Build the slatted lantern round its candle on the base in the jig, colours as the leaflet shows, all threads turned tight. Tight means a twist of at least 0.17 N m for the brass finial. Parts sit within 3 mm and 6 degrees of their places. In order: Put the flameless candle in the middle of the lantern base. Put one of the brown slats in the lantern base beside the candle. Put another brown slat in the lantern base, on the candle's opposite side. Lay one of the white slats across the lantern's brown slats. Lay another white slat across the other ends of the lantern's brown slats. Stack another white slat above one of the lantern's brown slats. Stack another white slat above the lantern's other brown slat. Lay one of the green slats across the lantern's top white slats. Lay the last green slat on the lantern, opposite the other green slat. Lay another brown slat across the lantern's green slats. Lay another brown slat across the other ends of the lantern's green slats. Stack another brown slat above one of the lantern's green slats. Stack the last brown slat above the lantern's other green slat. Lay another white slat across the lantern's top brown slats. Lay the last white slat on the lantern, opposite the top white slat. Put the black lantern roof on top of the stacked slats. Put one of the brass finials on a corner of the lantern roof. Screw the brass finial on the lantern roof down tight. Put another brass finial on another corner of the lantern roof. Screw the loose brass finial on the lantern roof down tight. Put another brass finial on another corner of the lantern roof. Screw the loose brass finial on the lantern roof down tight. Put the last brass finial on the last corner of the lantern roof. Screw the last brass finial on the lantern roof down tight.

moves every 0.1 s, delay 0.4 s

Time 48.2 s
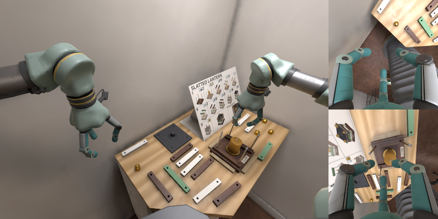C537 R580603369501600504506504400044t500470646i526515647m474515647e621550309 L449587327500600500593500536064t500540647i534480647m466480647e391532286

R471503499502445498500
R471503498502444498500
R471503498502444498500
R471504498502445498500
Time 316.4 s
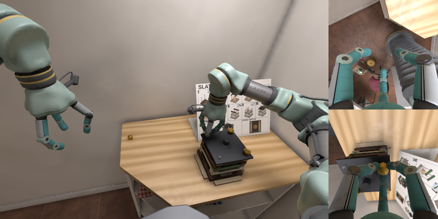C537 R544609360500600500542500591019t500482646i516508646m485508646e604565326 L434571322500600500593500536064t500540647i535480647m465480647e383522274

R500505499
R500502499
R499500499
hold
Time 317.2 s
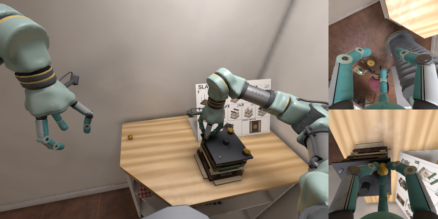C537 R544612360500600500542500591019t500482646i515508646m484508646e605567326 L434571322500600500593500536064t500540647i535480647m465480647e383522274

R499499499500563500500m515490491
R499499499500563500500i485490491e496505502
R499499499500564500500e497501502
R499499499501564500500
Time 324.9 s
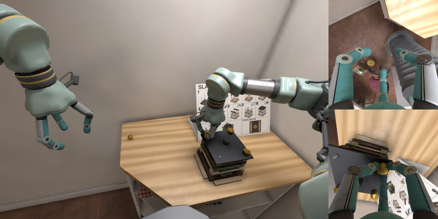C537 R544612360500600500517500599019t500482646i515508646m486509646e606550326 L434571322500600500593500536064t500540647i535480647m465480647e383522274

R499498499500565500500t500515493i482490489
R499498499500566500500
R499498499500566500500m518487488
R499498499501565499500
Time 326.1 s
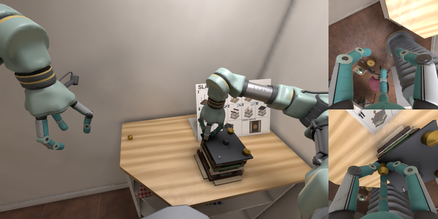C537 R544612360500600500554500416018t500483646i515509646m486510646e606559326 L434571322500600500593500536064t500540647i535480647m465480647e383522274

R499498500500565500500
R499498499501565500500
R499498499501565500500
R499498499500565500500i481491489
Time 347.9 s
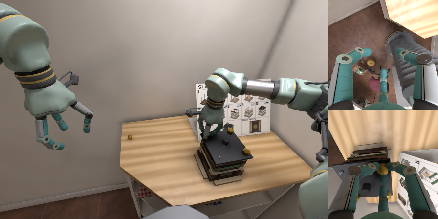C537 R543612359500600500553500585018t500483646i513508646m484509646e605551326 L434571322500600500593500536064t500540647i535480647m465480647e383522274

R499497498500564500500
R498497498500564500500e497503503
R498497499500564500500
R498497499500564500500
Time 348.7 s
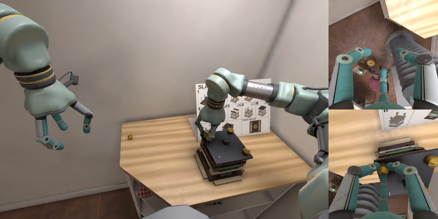C537 R544612359500600500586500449018t500483646i514509646m485510646e605556326 L434571322500600500593500536064t500540647i535480647m465480647e383522274

R498497499501532499500
R498497499501531500500m515487490
R498497499500532500500
R498497500500532500500
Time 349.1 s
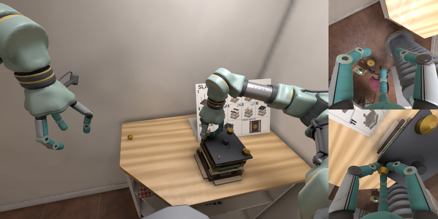C537 R544612359500600500528500404018t500483646i514509646m485510646e605558326 L434571322500600500593500536064t500540647i535480647m465480647e383522274

R498497500500532500500
R498497500501531500500
R499497500501531500500m514486491
R499497500501532500500
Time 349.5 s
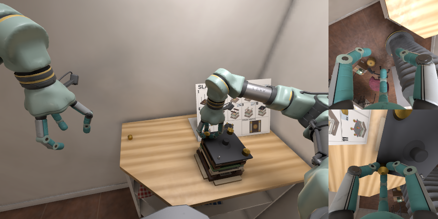C537 R544612359500600500487500401018t500483646i515508646m485510646e605560326 L434571322500600500593500536064t500540647i535480647m465480647e383522274

R499497500500532500500i481491489m513485491
R499497500500532500500
R499497500501532500500
R499497500501532500500i480491489m512484491
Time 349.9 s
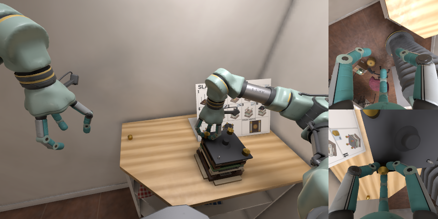C537 R543613359500600500453500412018t500483646i515508646m486510645e605562326 L434571322500600500593500536064t500540647i535480647m465480647e383522274

R499497500501528500500
R499497500500521500500
R499497500500515500500
R499497499500511500500i479493489m511483491
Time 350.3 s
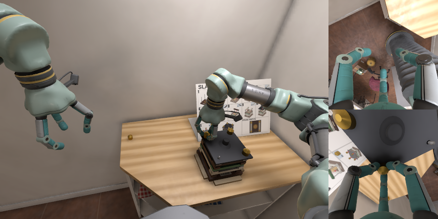C537 R544613359500600500419500442018t500483646i515507646m486510646e605563326 L434571322500600500593500536064t500540647i535480647m465480647e383522274

R499497499501511500500
R499497499501511500500t501515493i478494488m510483491
R500497499500511500500
R499497499500511500500
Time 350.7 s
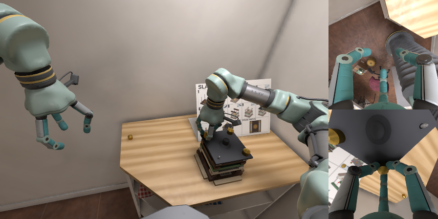C537 R543612359500600500405500468018t500483646i516506646m486510645e604565326 L434571322500600500593500536064t500540647i535480647m465480647e383522274

R499497499500511500500
R499497499500511500500t501515493i477495488m510482491
R499497499500511500500t501515493m512486491
R499497499500511500500t501515493m513490492
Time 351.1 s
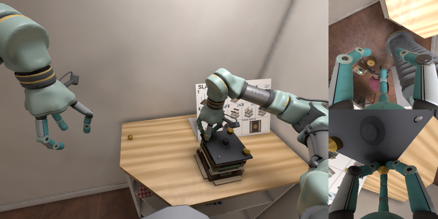C537 R543612359500600500402500480018t500483647i516506646m486510645e604566326 L434571322500600500593500536064t500540647i535480647m465480647e383522274

R499498498500497500500
hold
Rt501514493m514491492
hold
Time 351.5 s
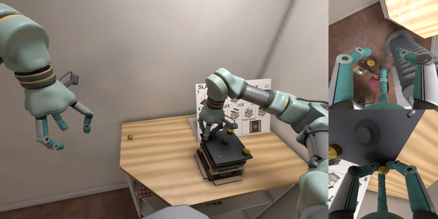C537 R543613359500600500400500495018t500483646i516507646m484505645e604566326 L434571322500600500593500536064t500540647i535480647m465480647e383522274

Rt501514493m515493492
R499498499500502500500
R499498499500505500500
R498498499501507500500t501514493m516494491
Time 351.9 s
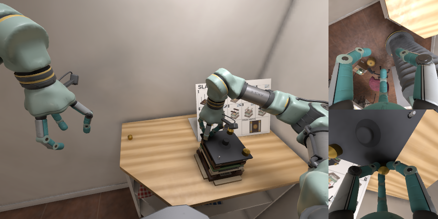C537 R544613359500600500400500492018t500484646i516508646m483504645e604566326 L434571322500600500593500536064t500540647i535480647m465480647e383522274

hold
hold
hold
R499498499t501513493m515493492
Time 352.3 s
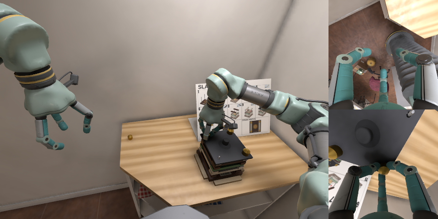C537 R544613359500600499400500495018t500484646i516508646m484505645e604566326 L434571322500600500593500536064t500540647i535480647m465480647e383522274

Rt501513493i476495487m515494492
Rt501513494m516494492
Rt501513494
Rt501512495i480492489m514495493
R498498498500496500500t501505498i489498496m507497497
R498498498500490500500t500499500i500500501m499500500
R498498498500475500500t500498500i501501500m498501500
R498498498500457500500t500498500i502502500m498502500
R499498498500444500500t500497499i503502499m497503500
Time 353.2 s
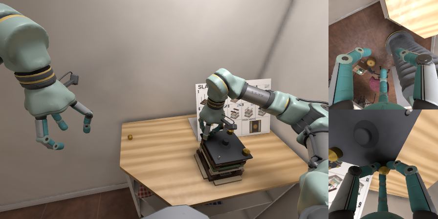C537 R544613360500600500400500499018t500484646i517508646m485507645e604567326 L434571322500600500593500536064t500540647i535480647m465480647e383522274

R500498498500440500500
R500498498500439500500t500498499m499501500
R500498498500439500500t500498500i501501500m500501500
R499498499501439500500m500502500
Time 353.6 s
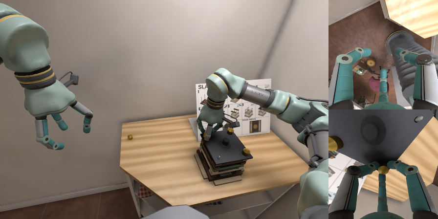C537 R543612359500600500404500471023t500481647i518509647m482507646e604565326 L434571322500600500593500536064t500540647i535480647m465480647e383522274

R499498499501439500500t500498501i500501500m499502501
R499498499501454500500i500501500m499502501
R500498498500475500500
hold
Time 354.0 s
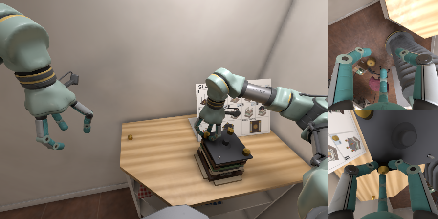C537 R544612359500600500453500412029t500478646i521510646m480509646e605561326 L434571322500600500593500536064t500540647i535480647m465480647e383522274

hold
hold
Rt500506500i496498500m505498500
hold
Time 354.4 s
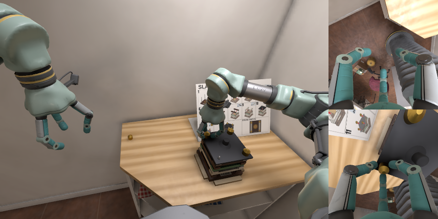C537 R543612359500600500511500401031t500476647i521511647m480511647e605559326 L434571322500600500593500536064t500540647i535480647m465480647e383522274

Rt500506500i496498500m505498500
Rt500505500i495498500m505497500
Rt500501500i498499500m500499500
Rt500506497i493496497m507496496
Rt500512494i486492492m515491491
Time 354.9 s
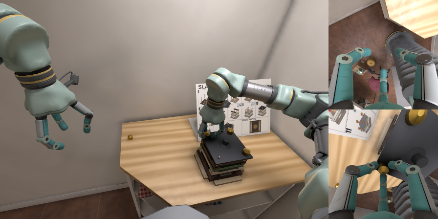C537 R544612359500600500512500401027t500479647i519511647m481511647e606559326 L434571322500600500593500536064t500540647i535480647m465480647e383522274

Rt500517491i480488487m521488487
R499498499500504500500
R499497499500514500500
R499497498500524500500i481490489
R500497498501531500500t500515493i481491489m518489489
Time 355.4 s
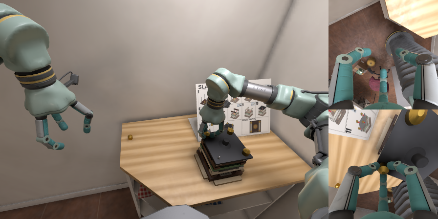C537 R544612359500600500512500401020t500483647i516509646m484509646e606559326 L434571322500600500593500536064t500540647i535480647m465480647e383522274

R500497498501533499500t500514493i480493490m516488490
R500497498500533499500t500515492i477493488m515485489
R500497498500530500500i476495488
R499497498500523500500i476497488m513482489
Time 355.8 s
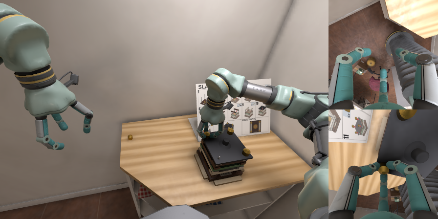C537 R543612359500600500492500400019t500484646i517507646m487510646e605560326 L434571322500600500593500536064t500540647i535480647m465480647e383522274

R499496498500517500500i476499488m512480489
R499496498500513500500i476500489m512479489
R499496499500511500500
R499498498500499500500i476503489m511477488
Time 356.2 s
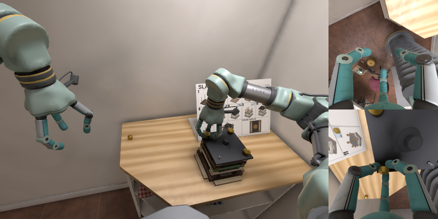C537 R544613359500600500454500411018t500484646i518503646m489513646e605561326 L434571322500600500593500536064t500540647i535480647m465480647e383522274

Rm510476488
Rt501515492i475504489m510475488
hold
Rt501515492i476505490m511475488
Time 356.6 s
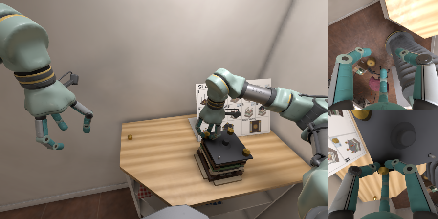C537 R544613359500600500441500420018t500484646i517503645m489514646e605562326 L434571322500600500593500536064t500540647i535480647m465480647e383522274

Rt501512494i480503492m510480490
Rt500505498i493500498m504494497
R499495499t500499500i501500500m500501500
R498486498t500498500i502501500m498501500
R494475499t500497500i502502500m497501500
R476473500t500497499i502502499m497501499
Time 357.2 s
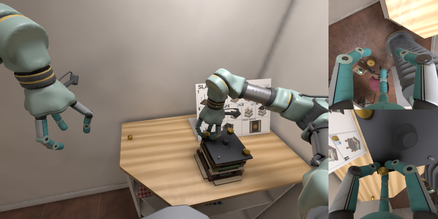C537 R544613359500600500445500416018t500484646i516503645m488512646e605562326 L434571322500600500593500536064t500540647i535480647m465480647e383522274

R456480502t500494500i503505500m494501500
R441489504i503507501m494500501
R435492505500499499500t500496500m494499501
R435493505t500498500i501504501
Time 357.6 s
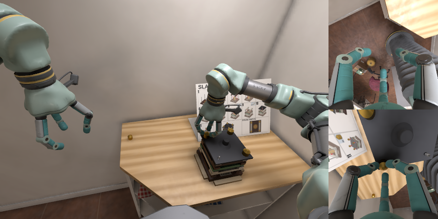C537 R543609359500600500445500417023t500481646i519504646m486514646e604560326 L434571322500600500593500536064t500540647i535480647m465480647e383522274

R436493504m498499500
R443494503i501502500
R450494502
R461496502
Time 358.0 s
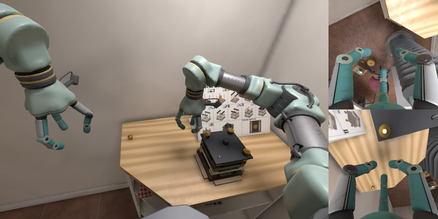C537 R521603361501600500445500416034t500475646i522511646m479514646e589558337 L434571322500600500593500536064t500540647i535480647m465480647e383522274

R471497501
R484497500
hold
R500498499
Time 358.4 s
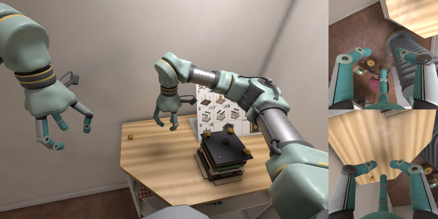C537 R501601363501600500445500416036t500474646i523513646m478513646e569557344 L434571322500600500593500536064t500540647i535480647m465480647e384522274

hold
hold
R500499499
hold
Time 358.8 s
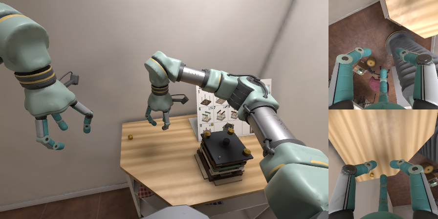C537 R495601363501600500445500416036t500474646i523513646m478513646e561556346 L434571322500600500593500536064t500540647i535480647m465480647e384522274

R500499499
hold
R501499499
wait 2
R500499499
hold
B502503500
B509511500
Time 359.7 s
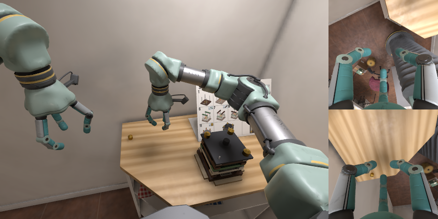C537 R495601364501600500445500416036t500474646i523513646m478513646e561556346 L434571322500600500593500536064t500540647i535480647m465480647e384522274

B520523500
B528534500
B531538500
B529535500
B522527501
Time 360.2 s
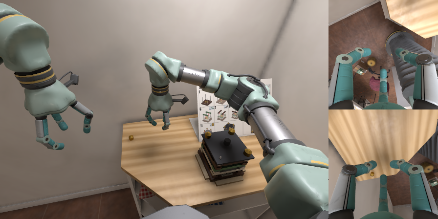C537 R494601364500600500445500416036t500474646i523513646m478513646e559556347 L434571322499600500593501536064t500540647i535480647m465480647e382522274

B511514500
hold
hold
R505499498500500501500
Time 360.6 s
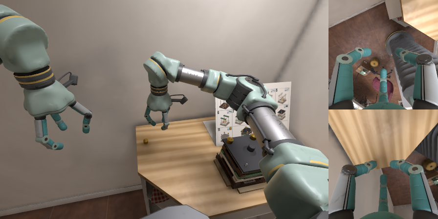C537 R495602364502600500445501416036t500474646i523513646m478513646e562556345 L434572322501600499593499537064t500540647i535480647m465480647e385522273

hold
hold
hold
hold
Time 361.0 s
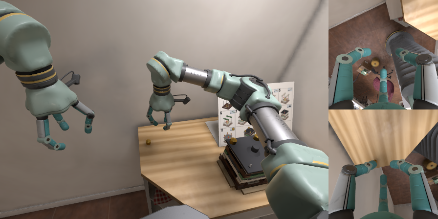C537 R496601363500600500445500416036t500474646i523513646m478513646e561556346 L435570321499600500593501536064t500540647i535480647m465480647e383521275

hold
hold
hold
hold
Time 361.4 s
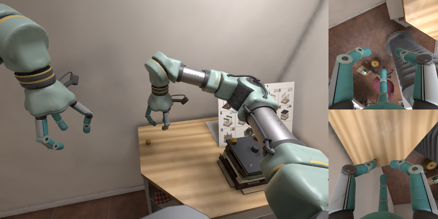C537 R495601364501600500445500416036t500474646i523513646m478513646e562557346 L434571322500600500593500536064t500540647i535480647m465480647e384522274

R496506502500492500500t500499500m499500500
R492513504500483500500
R488522506500472500500
R485527508500465500500
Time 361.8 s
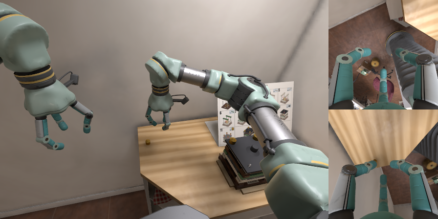C537 R495601364500600500445500416036t500474646i523513646m478513646e561556346 L434571322500600500593500536064t500540647i535480647m465480647e383522274

R484532510500461500500
R483532511500460501500
R483532511500460501500
R483532511501460501500
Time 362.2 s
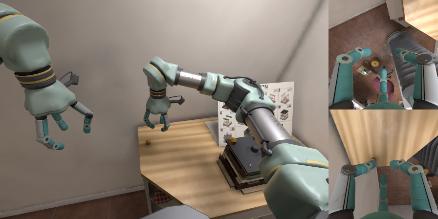C537 R492607366501600500467500405037t500473646i523513646m477513647e560558346 L434571322500600500593500536064t500540647i535480647m465480647e384522274

R484532510501460500500
R484531510501460500500
R485528509500464500500
R488524508500469501500
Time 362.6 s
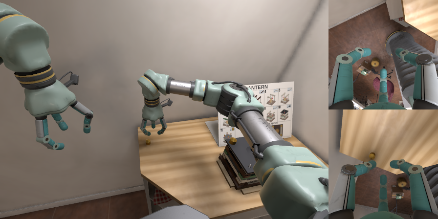C537 R486618370500600499512499401037t500473646i523513646m477513647e553562346 L434571322500600500593500536064t500540647i535480647m465480647e384522274

R491518506500476501500
R494512504501482501500
R496506502501490500500
R499502500
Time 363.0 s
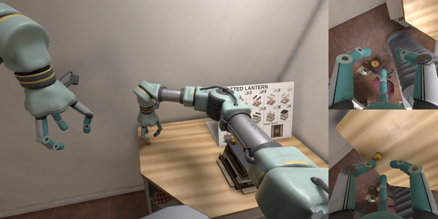C537 R480631374501600499562499422037t500473646i523513646m477513647e545565346 L434571322500600500593500536064t500540647i535480647m465480647e384522274

hold
hold
hold
hold
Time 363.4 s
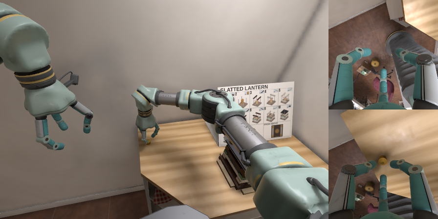C537 R477636376500600500577500437037t500473646i523513646m477513647e541568346 L434571321500600500593500536064t500540647i535480647m465480647e384522274

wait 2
R500503500
R500509501
R499515501
R500516500
R500515499
R501512499
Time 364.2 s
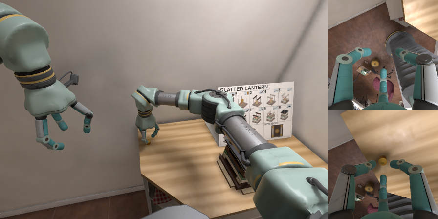C537 R477636376500600500577500436037t500473646i523513646m477513647e541568346 L434571322500600500593500536064t500540647i535480647m465480647e384522274

R501510498
R501506499
R501503499
hold
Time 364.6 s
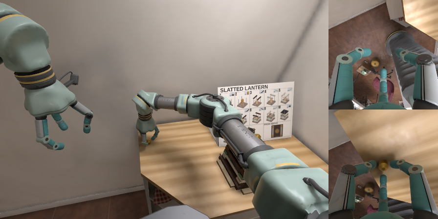C537 R477642377500600500577500436037t500473646i523513646m477513647e539571345 L434571322500600500593500536064t500540647i535480647m465480647e384522274

hold
hold
Rt500503500i497498500m503498500
Rt500511500i490495500m510494500
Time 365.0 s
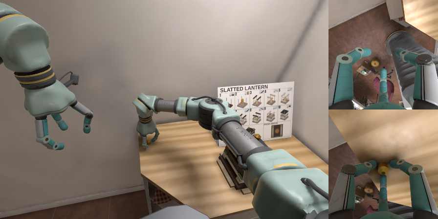C537 R477646377500600500577500437037t500473646i523513646m477513647e539573345 L434571322500600500593500536064t500540647i535480647m465480647e384522274

Rt500511500
Rt500503499i496498498m505497498
Rt500505498i492495496m508495496
Rt500507497i491494495m510494495
R501496498t500507497i491495496m509495496
R503485497500498500500m508496496
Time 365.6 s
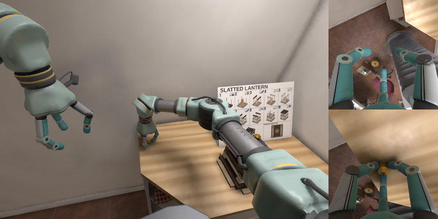C537 R477646377500600500577500437022t500481647i517510647m484510647e539573345 L434571322500600500593500536064t500540647i535480647m465480647e384522274

R507474495500494500500e508488503
R519469490500481500500e523484504
R530472484500468500500
R539475480500460500500
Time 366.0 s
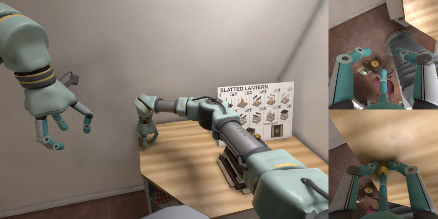C537 R477646377500600500577500437019t500482646i516509646m485508646e539573345 L434571322500600500593500536064t500540647i535480647m465480647e384522274

R541477478499457500500
R542478479499457500500
R541478479499457500500
R541478478500457500500
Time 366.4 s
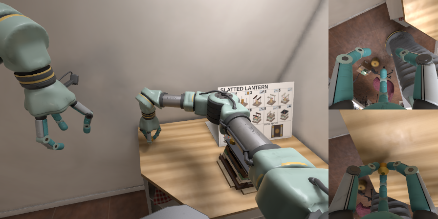C537 R483637374500600501589500454019t500482646i516509646m485508646e548568346 L434571321500600500593500536064t500540647i535480647m465480647e384522274

R541478478500456500500
R541478478499456500500
R540478478499456499500
R540478478500457499500
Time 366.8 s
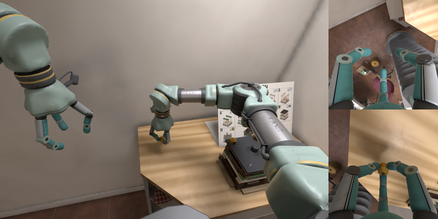C537 R498629366500600500600500508019t500482646i516509646m485508646e565559345 L434571322500600500593500536064t500540647i535480647m465480647e383522274

R540478479500457500500
R540478479500457500500
R541479478499458500500
R546480475500466499500
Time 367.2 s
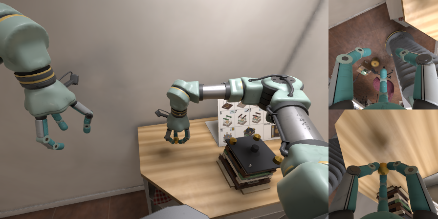C537 R512622359499600500584500554019t500482646i516509646m485508646e581551340 L434571322500600500593500536064t500540647i535480647m465480647e383522274

R552482472499477499500
R558485469500488499500
R561488467
R563492466
